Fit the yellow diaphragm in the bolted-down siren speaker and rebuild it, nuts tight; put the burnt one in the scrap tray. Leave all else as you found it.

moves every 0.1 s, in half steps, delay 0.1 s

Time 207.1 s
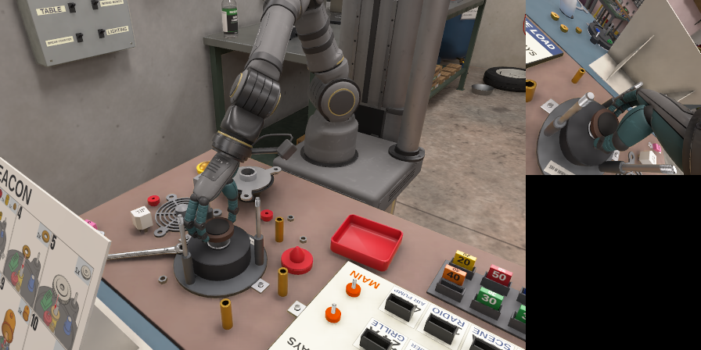C532 R482597371500600500429500429048t512507605i520568605m505568605e520521461

R528366505500488500500
R544368507500480500500
R558400507502474499500
R566436506502472499500
R568466505502470499500
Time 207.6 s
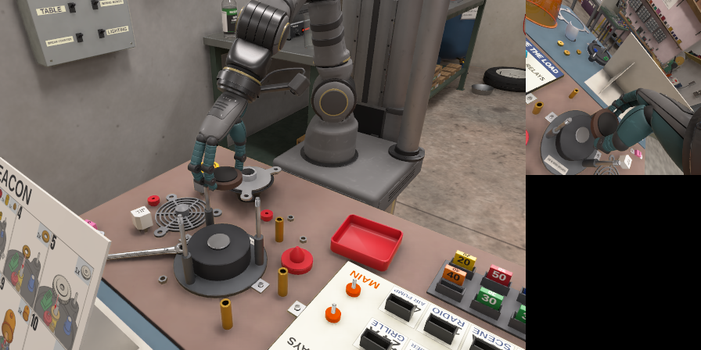C532 R488573372499600499436499423048t512507605i520568605m505568605e533517466

R581486506500466500500
R594506511497458499500
R607532514497454499500
R614556515499450498500
R616574514499450498500
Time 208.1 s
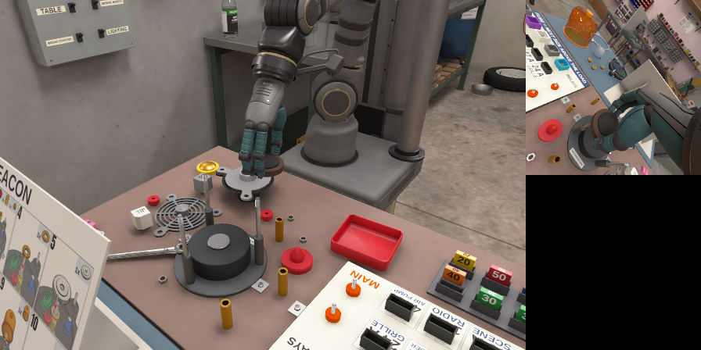C532 R504572374499600500456500410048t512507605i520568605m505568605e554517465

R617584516499450498500
R617590516500450500500
R617592516500450500500
R615594517502450499500
R610594517502452499500
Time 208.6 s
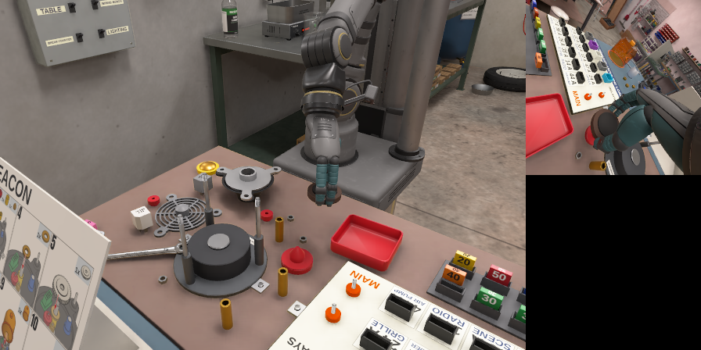C532 R527587377499600500489500401048t512507605i520568605m505568605e559518471

R590588515502460499500
R561578510499472498500
R536558506
hold
R507516501
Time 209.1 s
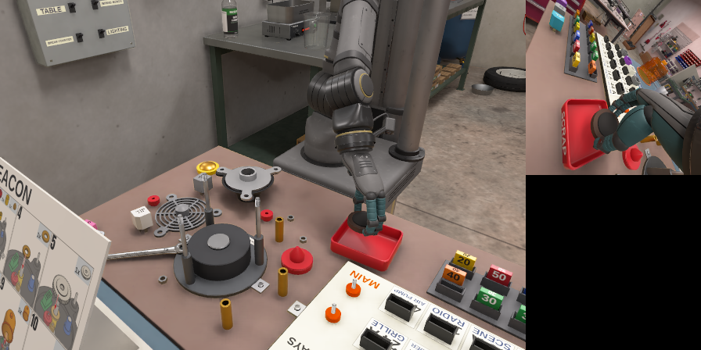C532 R544604379500600500514500401048t512507605i520568605m505568605e551516470

R500506500500498500500
R500502500
hold
hold
R501510497
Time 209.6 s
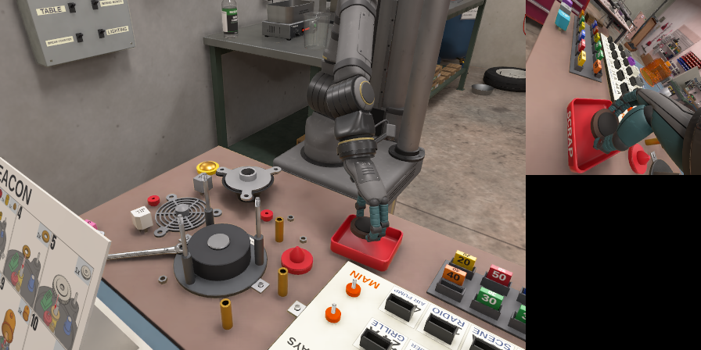C532 R545606379500600500515500401048t512507605i520568605m505568605e550516469

R504520494
R504532494
R502538495
R499536498
R500530500
